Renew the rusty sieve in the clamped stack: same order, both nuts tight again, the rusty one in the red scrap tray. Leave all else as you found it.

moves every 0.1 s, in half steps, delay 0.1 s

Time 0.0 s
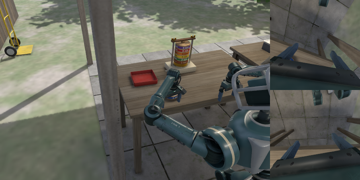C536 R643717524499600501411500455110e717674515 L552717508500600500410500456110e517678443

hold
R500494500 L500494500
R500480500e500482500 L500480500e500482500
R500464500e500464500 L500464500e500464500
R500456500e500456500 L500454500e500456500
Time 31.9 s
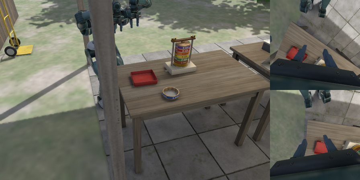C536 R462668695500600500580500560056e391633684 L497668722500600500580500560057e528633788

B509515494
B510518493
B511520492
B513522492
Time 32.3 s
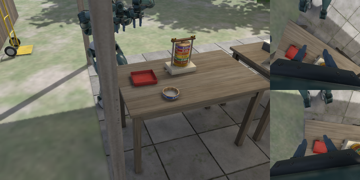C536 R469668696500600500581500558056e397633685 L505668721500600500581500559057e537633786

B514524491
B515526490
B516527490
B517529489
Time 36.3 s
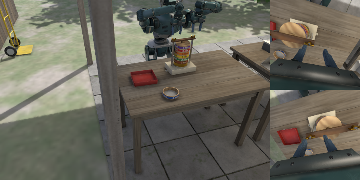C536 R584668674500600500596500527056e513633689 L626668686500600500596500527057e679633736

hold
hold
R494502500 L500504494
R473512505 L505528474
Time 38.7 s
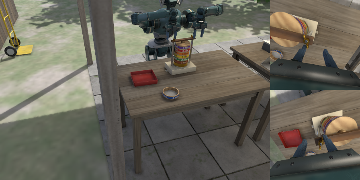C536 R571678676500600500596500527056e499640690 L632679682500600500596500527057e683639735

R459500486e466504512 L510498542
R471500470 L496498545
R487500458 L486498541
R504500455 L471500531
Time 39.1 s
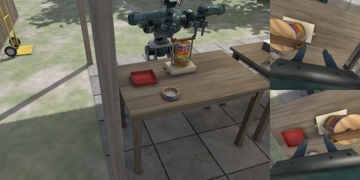C536 R565678670500600500596500527056e495642691 L632679691500600500596500527057e687639740

R514500459 L459500514
R527500468 L456500494
R539500485 L460500479e467488474
R543500504 L476500467
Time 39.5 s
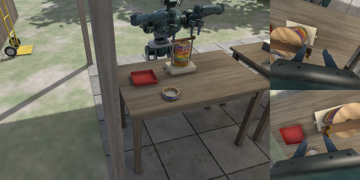C536 R571678664500600500596500527055e502641688 L623679690500600500596500527056e682637736

R539500520 L496500458
R524500533 L511500456
R504500542 L521500460
R489500544 L532500475
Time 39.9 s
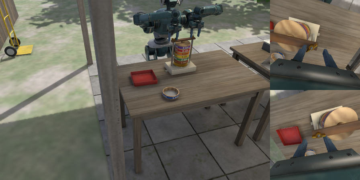C536 R575678670500600500596500526056e504640688 L625679681500600500596500527057e679638732

R483500542e475492512 L541500494
R470500526 L544500514
R459500508 L536500529
R457500487 L517500538
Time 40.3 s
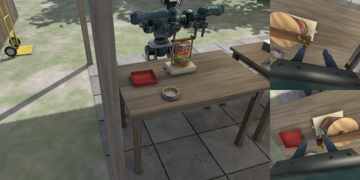C536 R570678676501600500596500527057e497640690 L633679683500600500596500527057e685639736

R464498471 L497500541
R482500461 L483498542e508488518
R501500458 L473498538
R516500460 L464500521
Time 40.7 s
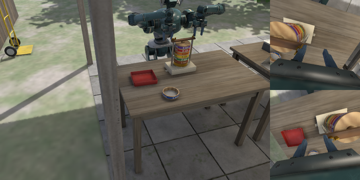C536 R565678668500600500596500527056e496642690 L630679692500600500596500527057e687638740

R526500461 L456500500
R536500479 L461500480
R542500501 L472500466
R539500520e525486499 L490500458
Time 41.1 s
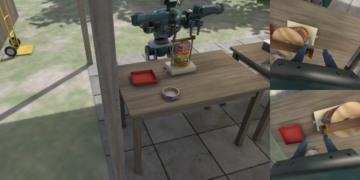C536 R572678664500600500596500527055e503641687 L623679689500600500596500527056e681637735

R527500533 L507500457
R511498541 L523500461
R494498541 L532500469
R479500540 L539500487
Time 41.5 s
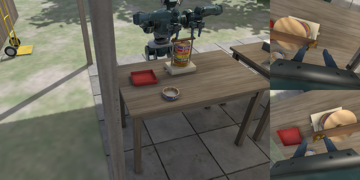C536 R575678672500600500596500526056e503639688 L626679681500600500596500527057e679638732

R470500535 L543500507
R462498514 L535500527e531498529
R457500493 L520500540
R465500473 L503500544
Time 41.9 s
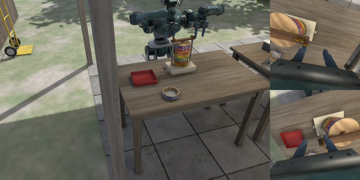C536 R569678676500600500596500527057e498640690 L633679684500600500596500527057e684639736

R480500460 L489498541
R497500456 L476498535
R509500459 L464500524
R523500464 L456500503
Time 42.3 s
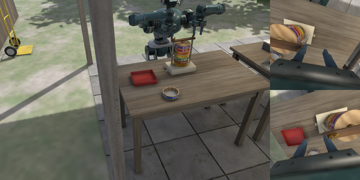C536 R566678668500600500596500527056e496642690 L630679692500600500596500527056e687638740

R536500476e538488492 L457500484
R542500496 L472500471
R541500514 L490500461e475496480
R529500530 L504500455
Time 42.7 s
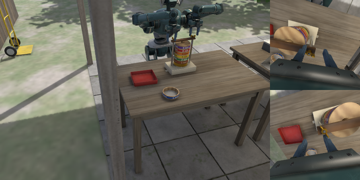C536 R574678665500600500596500527055e505640688 L623679687500600500596500527057e680636734

R511500541 L514500456
R497500544 L529500469
R487498543 L539500487
R473498532 L544500506
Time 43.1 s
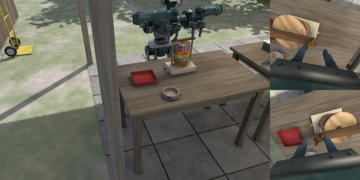C536 R575678672500600500596500527056e504639688 L627678680500600500596500527057e679637732

R461500515 L540500521
R457500496 L524500533
R461500480 L503498541
R476500467 L487498543
